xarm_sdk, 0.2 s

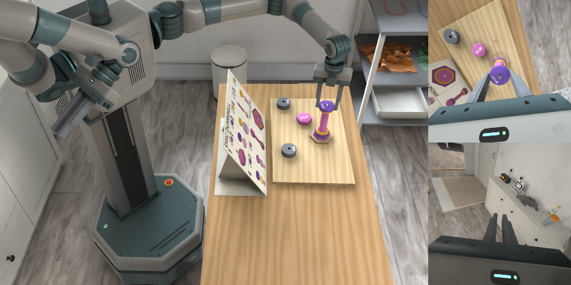R 360 -323 535, -3 -85 -52, -99 -6 16, 14. L 564 573 189, 0 0 -100, 87 49 0, 57. Base. Camera 1234 -529 1290, -54 44 -72, 67 74 -5
right.set_servo_cartesian([359.5, -323.3, 535.2, 163.0, -57.2, -72.1])
right.set_gripper_position(91)
left.set_servo_cartesian([564.5, 573.5, 188.6, -179.9, 0.1, 119.7])
left.set_gripper_position(381)
base.move(0.0, 0.0, 0.0)

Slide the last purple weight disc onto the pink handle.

right.set_servo_cartesian([359.4, -322.9, 535.3, 162.9, -57.2, -71.9])
left.set_servo_cartesian([564.4, 573.5, 188.1, -180.0, 0.1, 119.6])
left.set_gripper_position(481)
base.move(0.0, -0.1, 0.0)
